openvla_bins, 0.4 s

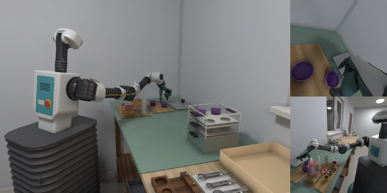R 152 23 1706, 1 97 25, 67 -20 72, 42, tips 15 8 124, 15 85 126, 6 44 74, -10 40 66, -21 38 59. Base. Camera 521, -1 -97 -25

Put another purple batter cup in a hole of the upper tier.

128 144 132 128 127 131 110 128 128 128 128 128 128 128 128 128 128 128 128 128 128 128 128 128 128
